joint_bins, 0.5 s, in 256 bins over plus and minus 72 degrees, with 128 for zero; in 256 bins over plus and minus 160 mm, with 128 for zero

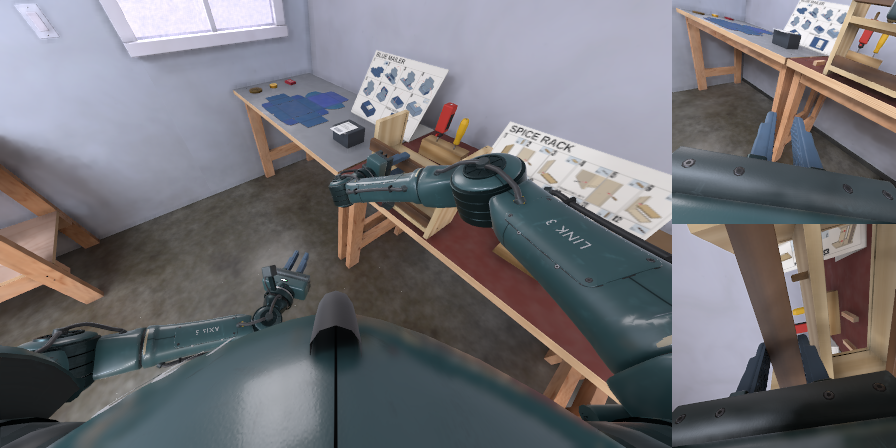R joints 81 1 -120 55 20 -105 31, 648 -186 1000, 59 -81 0, 0 0 -100, 34. L joints 26 38 -84 99 -60 -55 -70, 464 102 810, 95 -24 -19, -25 -97 0, 20. Torso joints 433. Base. Head 0 49. Camera 108 0 1359, 66 0 -75, 0 -100 0

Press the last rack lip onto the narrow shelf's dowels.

128 128 128 127 128 129 128 2 128 128 128 128 128 128 128 46 128 128 128 128 128 128
